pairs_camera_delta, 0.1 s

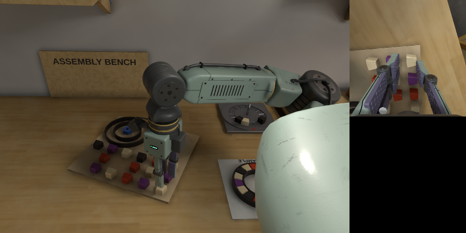R -27 141 634, -2 82 57, -43 50 -75, 29. Base. Camera 543, 3 -82 -57

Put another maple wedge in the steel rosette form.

position x=-5 y=+9 z=-1 rotation rx=+0.1 ry=-3.3 rz=-2.3 | base forward=+0 left=+0 turn_left=+0.0
